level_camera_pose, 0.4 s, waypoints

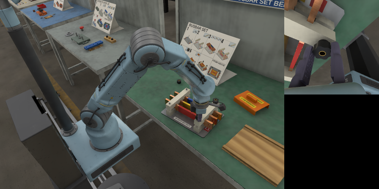R 182 719 660, 0 100 0, -5 0 -100, 29. Camera 824, -8 63 77, 99 12 0
R545680415500600500495500400029

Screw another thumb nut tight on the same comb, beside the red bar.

R545680415500600500486500401001
